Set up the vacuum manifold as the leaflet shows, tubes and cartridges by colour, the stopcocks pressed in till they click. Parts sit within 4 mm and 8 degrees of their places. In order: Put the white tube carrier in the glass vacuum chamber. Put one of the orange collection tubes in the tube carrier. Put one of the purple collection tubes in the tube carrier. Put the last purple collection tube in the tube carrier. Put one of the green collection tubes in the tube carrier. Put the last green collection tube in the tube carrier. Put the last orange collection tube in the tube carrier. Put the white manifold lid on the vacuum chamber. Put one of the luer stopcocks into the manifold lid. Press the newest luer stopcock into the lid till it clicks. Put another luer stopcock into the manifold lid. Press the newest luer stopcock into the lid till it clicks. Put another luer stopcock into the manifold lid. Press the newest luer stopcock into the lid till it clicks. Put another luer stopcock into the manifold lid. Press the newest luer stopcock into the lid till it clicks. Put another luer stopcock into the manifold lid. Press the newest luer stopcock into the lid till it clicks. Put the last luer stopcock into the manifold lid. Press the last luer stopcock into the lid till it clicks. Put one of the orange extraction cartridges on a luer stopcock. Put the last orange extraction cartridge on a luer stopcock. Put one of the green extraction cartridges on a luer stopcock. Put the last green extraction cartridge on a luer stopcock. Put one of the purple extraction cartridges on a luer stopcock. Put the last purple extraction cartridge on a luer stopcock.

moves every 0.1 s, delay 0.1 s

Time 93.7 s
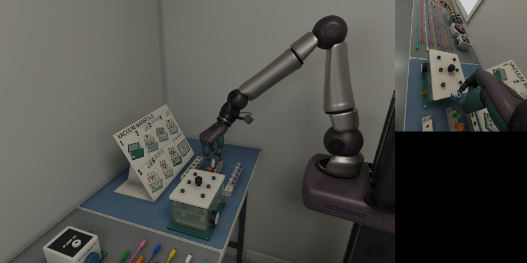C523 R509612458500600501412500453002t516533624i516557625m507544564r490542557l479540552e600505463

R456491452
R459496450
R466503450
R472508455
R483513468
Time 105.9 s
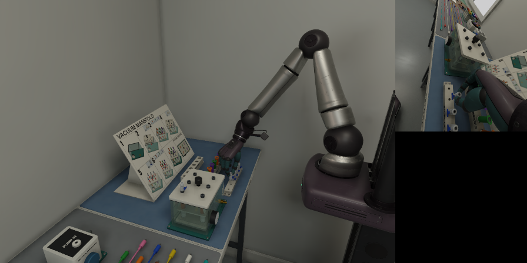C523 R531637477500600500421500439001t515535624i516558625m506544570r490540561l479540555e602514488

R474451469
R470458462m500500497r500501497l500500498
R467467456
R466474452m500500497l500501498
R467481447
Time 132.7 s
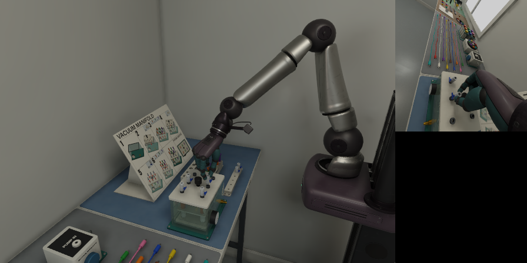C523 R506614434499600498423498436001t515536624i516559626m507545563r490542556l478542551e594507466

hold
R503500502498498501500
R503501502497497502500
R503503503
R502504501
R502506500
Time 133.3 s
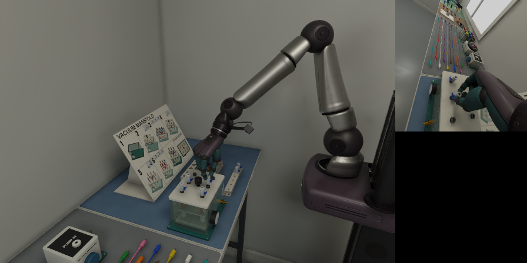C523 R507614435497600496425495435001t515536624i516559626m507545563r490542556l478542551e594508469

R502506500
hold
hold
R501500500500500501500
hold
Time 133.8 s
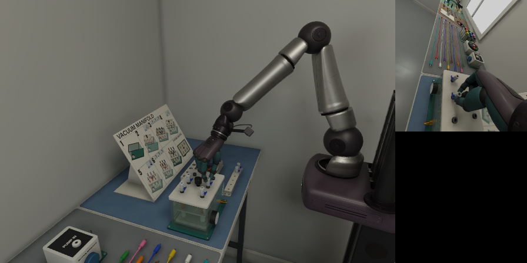C523 R507616435497600496425495434001t515536624i516559626m507545563r490542556l478542551e593509470

hold
hold
R502499501
hold
hold
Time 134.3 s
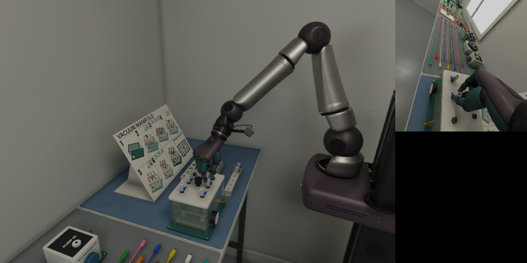C523 R507617435496600496425495434001t516536624i516559626m507545563r490542556l478542551e593509470

hold
R501500500t501504499i501496499
Rt500499500i500499500
Rt500498500i500502500
Rt499496500i499504500
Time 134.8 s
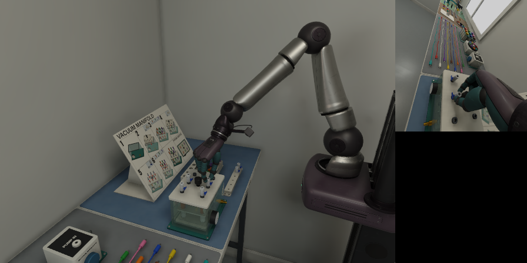C523 R506617435496600496425494434003t516535625i516560626m507545563r490542556l478542551e593509471

R502496501t499494500i499506500m500500502r500499502l500499501
R502492501m500500504r500498506l501497503
R503488501i500502500m500499504r500499505l501498506
R504487502501500499500m499499507l501499504
R506490504502500498500r500500502l500500502
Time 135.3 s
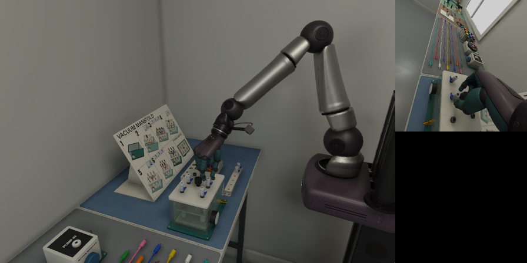C523 R507614435496600496425495434011t515529625i515566626m507544567r490541561l478540555e594508469

R508493506502500498500m500501504r500500502l500500502
R509497506502500498500m500500502
R509499506502500498500m500500502r500500502
R506501504r500500502l500500502
R504500502501500499500m500500502r500500502
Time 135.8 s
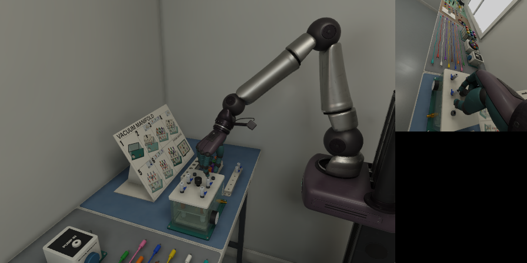C523 R510612437500600499425499434011t515528625i515566626m506544573r490541564l478540558e598506466

Rr500500502
Rl501500501
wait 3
R501501501
R501504501
R501507500
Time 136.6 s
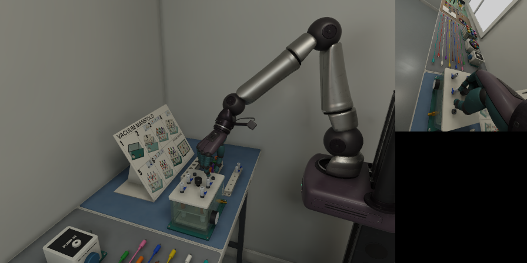C523 R510612438500600500425500434011t515528625i515566626m506544574r490541566l479540560e598506465

R502510498
R502512498
R503515498i500501500
R503514499
R504514500i499504501
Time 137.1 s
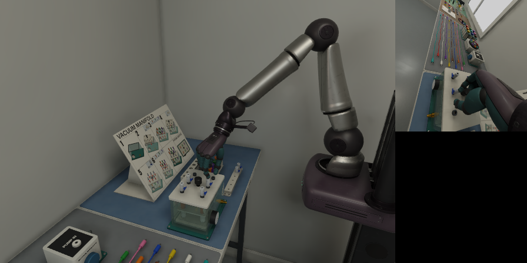C523 R509614437499600499424498435010t515528625i515562624m506544574r490541566l479540560e596507467

Ri499505502
Ri499506503
Ri499507503
Ri499508503
Ri499509503
Ri499510503
hold
R504512501i499511503
R504505502i499511503
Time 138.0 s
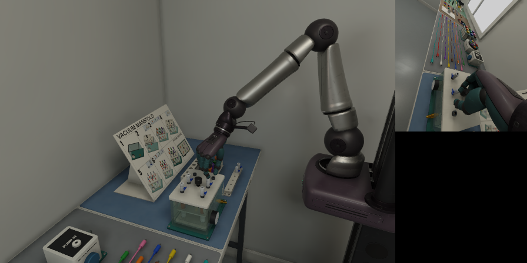C523 R509614437498600499424498435009t515528625i515562624m506544574r490541566l479540560e596507467

R504496503i499512503
R505491506
R506488511i499509501
R512489523i499500500
R517493535i500493499
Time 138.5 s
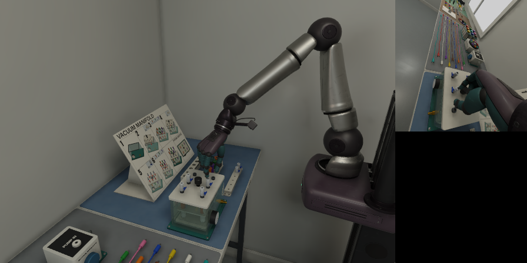C523 R511612439500600499425500434015t515528625i515574627m506544575r490541566l479540560e599506465

R522500546500501500500i500492498e515496500
R525504552i501494498e513498503
R527508554500501500500
R527511554500501500500
R527514553
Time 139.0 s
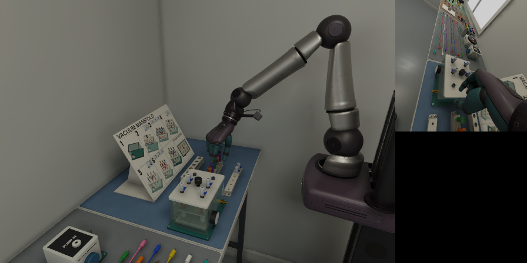C523 R520612458500600499424499435011t515528625i515566625m506544574r490541566l479540560e606505466

R527516553501501500500
R527518553501502500500
R527520551
R526524549
R525529547500501499500
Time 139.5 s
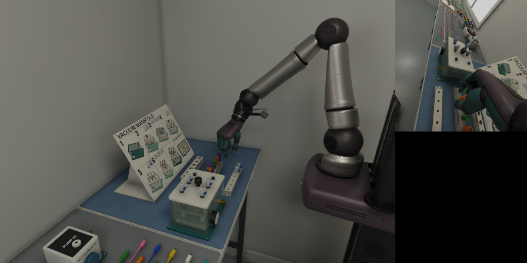C523 R531619482499600500423499437011t515528625i515565625m506544574r490541566l479540560e608507475

R523536543
R521541537500501500500
R515544525501501500500
R509543515
R504535506
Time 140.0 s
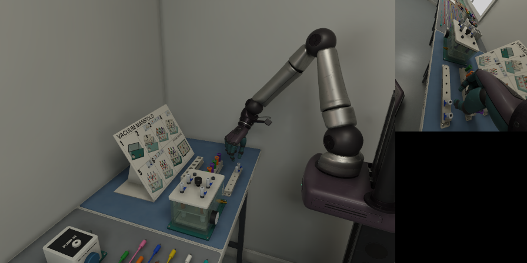C523 R540635500500600499422499438011t515528625i515565625m506544574r490541566l479540560e608516492

R502525501
R501513499
hold
hold
hold
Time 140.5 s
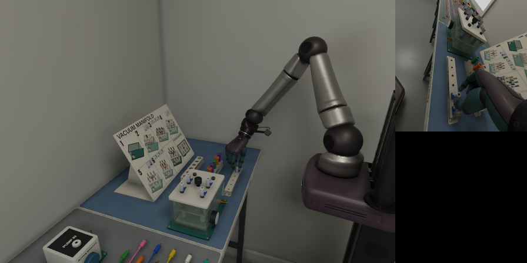C523 R541646502500600500421500438011t515528625i515565625m506544574r490541566l479540560e606522500

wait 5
R500500499
hold
hold
R501500499t500505500i500496500
R501501499
Rt500505500i500496500
Rt500505500i500496500
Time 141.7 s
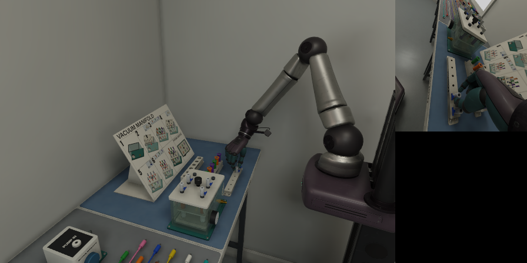C523 R541646501500600500421500438006t515532625i515562625m506544574r490541566l479540560e606522500

Rt500505500i500496500
Rt500505500i500495500
Rt500503499i500497499
R501498499t501507497i501493497m500500497r500500498l500500498
R501492499t501509497i501492497r500500497
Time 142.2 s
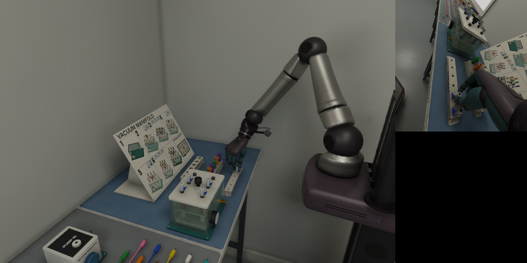C523 R541646501500600500421500438002t515535625i516560626m506544574r490541566l479540560e606522500

R500484498t501510497i501491498m500500497l501500497
R494475494i501492498m500500497r500500497
R486469487m500500497r500500497l501501498
R475467477m500500497l500500498
R467467469m500500497r500500497l500500498
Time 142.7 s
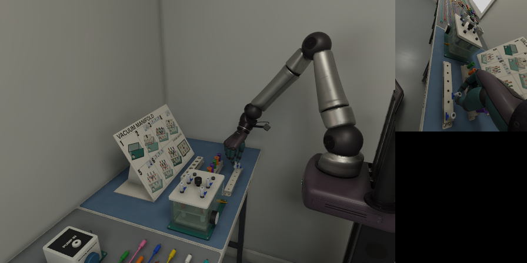C523 R538637499500600500421500438001t515536624i516559626m507544569r490541561l479540556e606518495

R462469463499499501500
R460471460m500500497r500501497l500501498
R460473459498498501500
R460474459498498502500m500500497r500501498l500501498
R461475458498498502500
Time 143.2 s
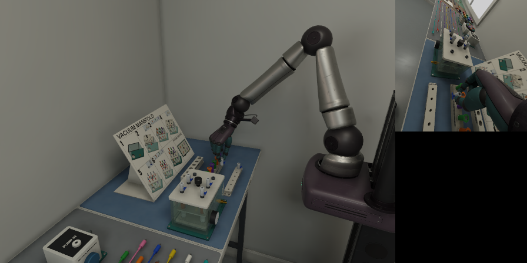C523 R521624482500600499423499437001t515536624i516559626m507544566r490541558l478541553e601512484

R461475458499498502500
R461476457m500501498r500501499l500501499
R461478457
R464482459
R469488463
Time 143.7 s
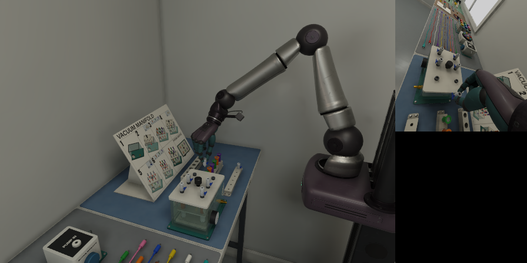C523 R503614463498600498424497435001t515536624i516559626m507545563r490542556l478542551e594511477

R478497473
R487504483
R495505492
hold
hold
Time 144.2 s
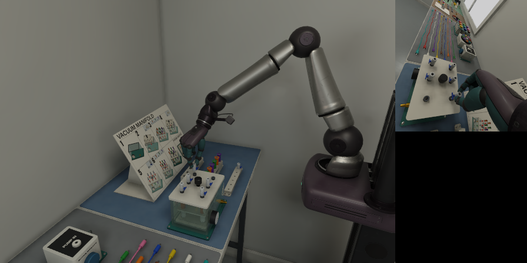C523 R494614453498600498424497435001t515536624i516559626m507545562r490542556l478542551e587512474

hold
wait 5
R502499502
hold
hold
hold
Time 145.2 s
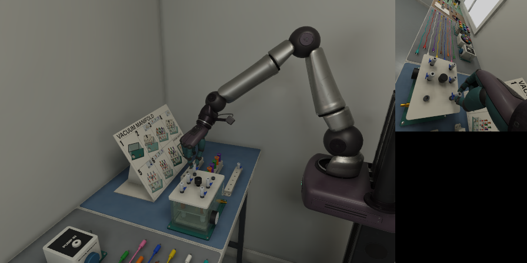C523 R495614454498600498424497435001t515536624i516559626m507545562r490542556l478542551e587513474

hold
R502500501498499502500e500501502
R503501502496499503500e501502507
R503503502
R502505501
R501506500
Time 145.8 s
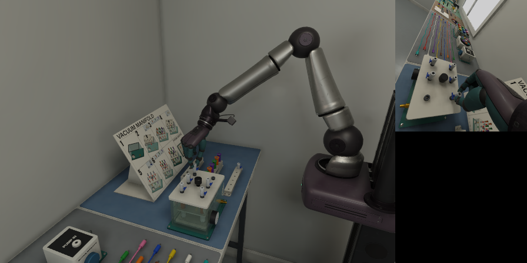C523 R495615454495600494425493435001t515536624i516559626m507545562r490542556l478542551e587513476

R501507500
Ri502491497r499501499
hold
hold
hold
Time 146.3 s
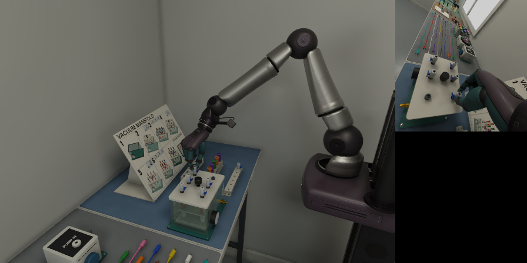C523 R495617454495600494425493435001t515536624i516559626m507545562r489543556l478542551e586514477

hold
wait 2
R501500500t500504499i500495499
Rt500501500i500499500
Rt500498500i500502500
Rt500496500i500504500
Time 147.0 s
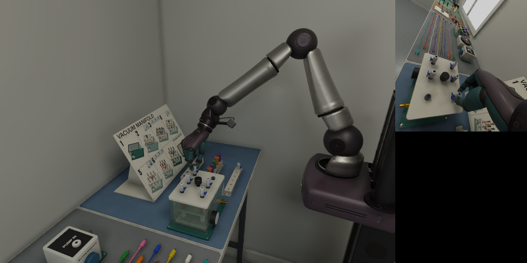C523 R495617454495600494425493435002t515535625i516560626m507545562r489543556l478542551e586514477

R501496500t500493499i499506499m500500502r500499502l500499501
R502492500m500497504r501497503l501498505
R502488501t500496500i499502500m500500505r500499505l500499503
R504487502501500499500t500499500m500498505r500499503l501498505
R506489505503500498500m499500507r500501505l501499504
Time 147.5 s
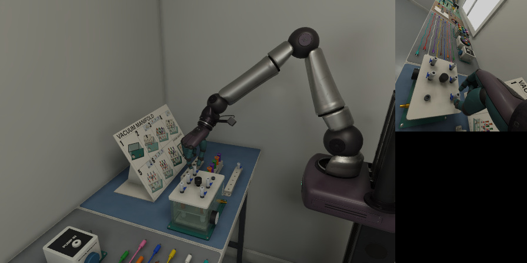C523 R495614454495600494425493435012t515528624i515566625m507544567r490541560l478541555e587513476

R508493506504500497500r500499505
R509497506504500497500m500501504r500499505
R508500505503500498500r500500502l500500502
Rm500500502r500500501
R503500502501500499500
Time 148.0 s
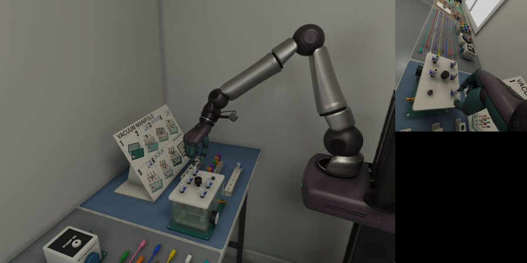C523 R498612457499600499424499434011t515528624i515565626m507544573r490540566l479539559e589511472

hold
hold
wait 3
R502501500
R503503500
R503507499
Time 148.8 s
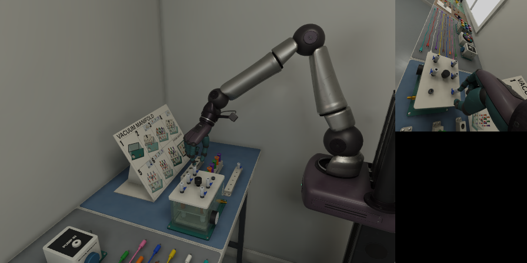C523 R498613457500600500424500434011t515528624i515565626m506543574r490540566l478539560e589511472

R502510499
R502512498
R502515498
R503515499i500503501
hold
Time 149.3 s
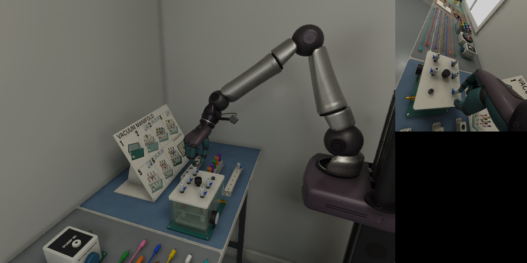C523 R498614457498600500424499435009t515528624i516561624m506543574r490540566l478539560e588511473

Ri499507502
Ri499507502
Ri499508502
R504514500i499509503
Ri499509503
Ri499510503
hold
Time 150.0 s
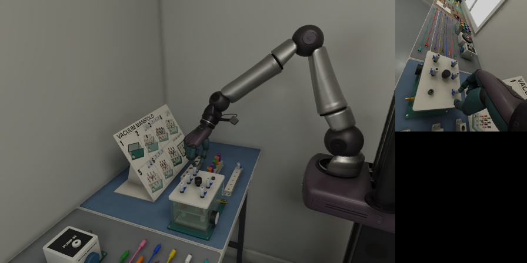C523 R498614456497600500424498435009t515528624i516562624m506543575r490540566l478539560e588512474

R504512500i498511503
R504504501i498512503
R504496503i498513503
R504491504i499512503
R505488507
R512490516i500501500
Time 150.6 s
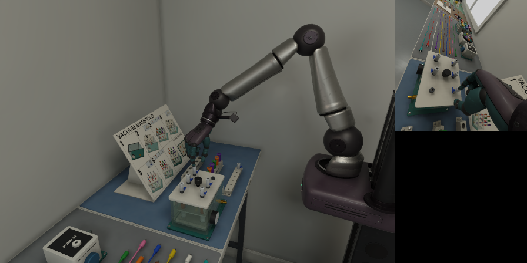C523 R499613457500600500424499435015t515528624i514573627m506543575r490540566l478539560e590511473

R521495528i500493498
R529503538500499500500i500492498
R534509544500498500500i500494498
R536513546500497500500
R538515546500497500500i500498500
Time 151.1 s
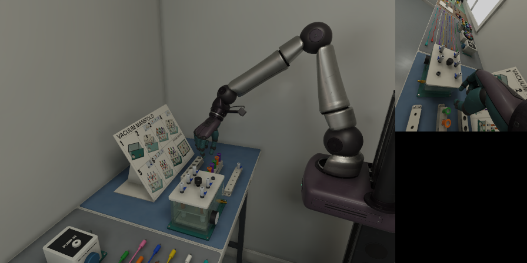C523 R509613472500600500425500433011t515528624i515566625m506543574r490540566l478539560e596509475

R539516545500496500500
R540517545500496500500
R541518543500496500500
R540519542500497500500
R540521541500497499500
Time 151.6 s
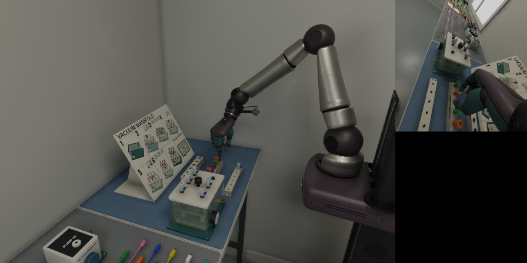C523 R526620492499600500429499429011t515528624i515565626m506543574r490540566l478539560e602511483

R540524540501496499500
R538530535
R533536530500497500500e503518528
R523541520500498500500
R513542511
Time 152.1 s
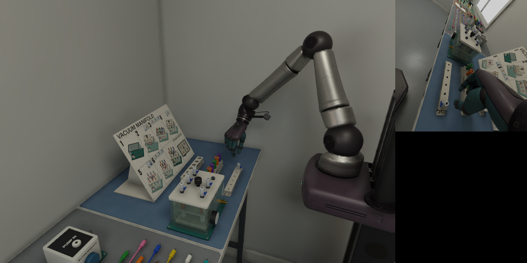C523 R542633508499600500433499426011t515528624i515565626m506543574r490540566l478539560e607517494

R506535504
R503525501
R501513500
hold
hold
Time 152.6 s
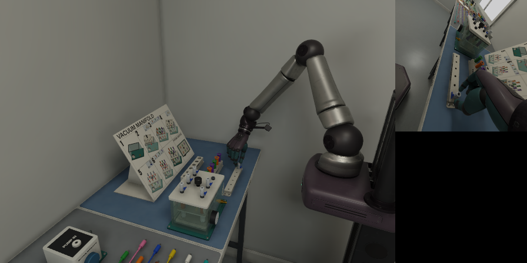C523 R544646510500600500433500426011t515528624i515565626m506543574r490540566l478539560e605525503

hold
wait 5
R500500498
hold
hold
hold
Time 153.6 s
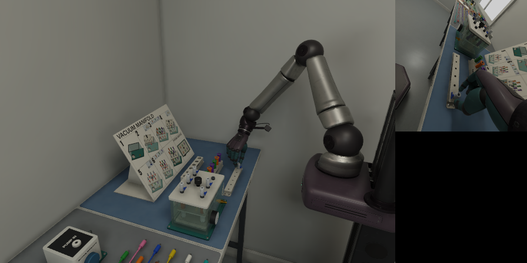C523 R544646509500600500433500426011t515528624i515565626m506543574r490540566l478539560e605525503

R501499498t500504500i501494500
R502499498
Ri501494500
Rt500503500i500494500
R501500499t500503500i500494500
Rt500501501i500497500
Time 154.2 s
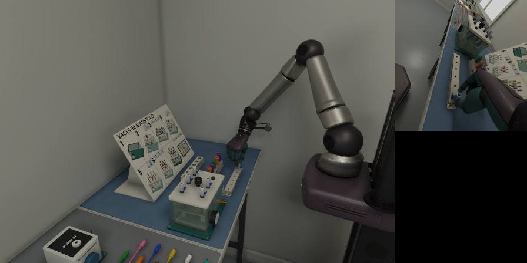C523 R544646509500600500433500426004t515532624i516559626m506543574r490540566l478539560e605524503

Rt501503499i501495498m500500499l501500499
R501499499t501508497i501492496m500500497r500500497l501500497
R501492499t501509497
R500483498t501510497i502491497m500500497r500500497
R495473491m500500497r500500497l501500497
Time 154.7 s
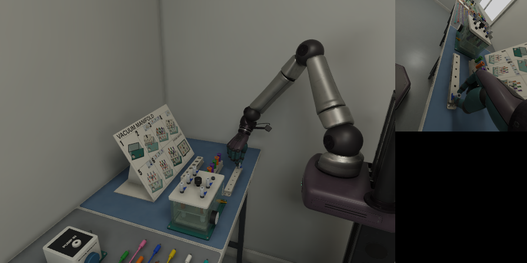C523 R544645509500600500433500426002t515532624i516556625m506543572r490540564l479539558e605524502

R489467481i501491498m500500497
R481467467m500500497r500500497
R475469456m500500497r500500497l500500498
R472473449500499500500
R470475446499499500500m500500497r500501497l500500498
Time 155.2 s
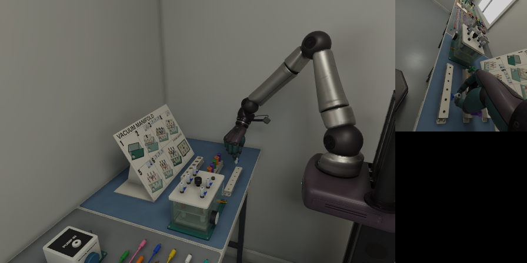C523 R539633499500600500433500426002t515533624i516556626m506543568r490540560l479539554e605516492

R471476446498499501500
R472476446497498501500t501509498m500500497l500501499
R473476446497498502500
R473476445498498502500m500501498r499501499l500501499
R473476445498498502500
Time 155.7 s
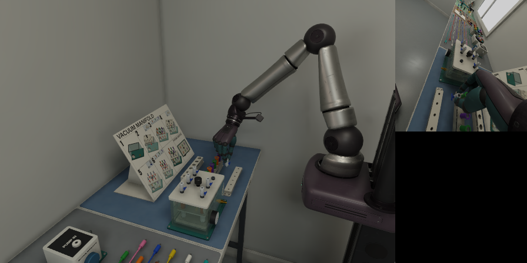C523 R525622475499600498435498424002t515533624i516556626m506544564r490541557l479540552e602510481

R474476446498498502500
R476479450498499501500r500502499l500501499
R480485455
R487495467
R493503480
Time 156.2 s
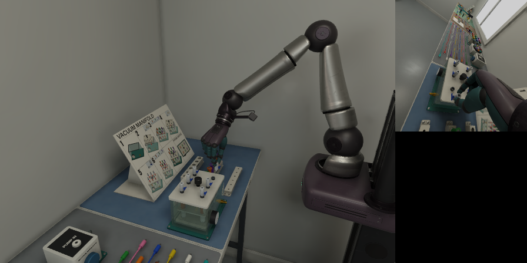C523 R513612452498600495437495423002t515533624i516556626m506545563r490543556l478542551e599508473

R498506491
R500503497
hold
hold
hold
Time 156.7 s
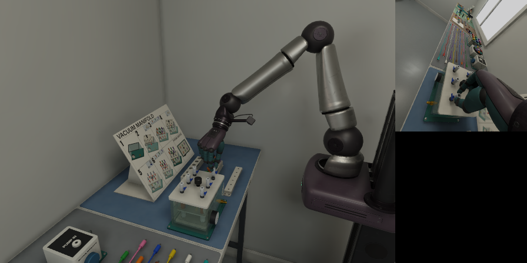C523 R511614447498600495436495423002t515533624i516556626m506545563r490543556l478542551e596509473

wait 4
R502500501
hold
hold
hold
R501499500500503500500
R500500500500505500500
R500500500500507500500
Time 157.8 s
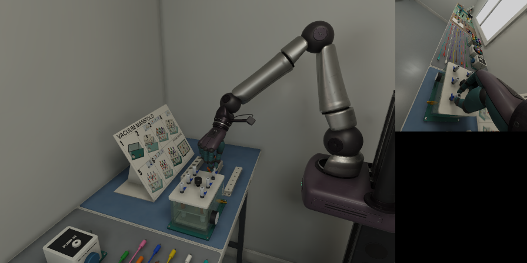C523 R511614447498600495436495423002t515533624i516556626m506545563r490543556l478542551e596509473

R500501500500507499500
R500502500501506500500
R501503500501503500500
R501505500
R502505500
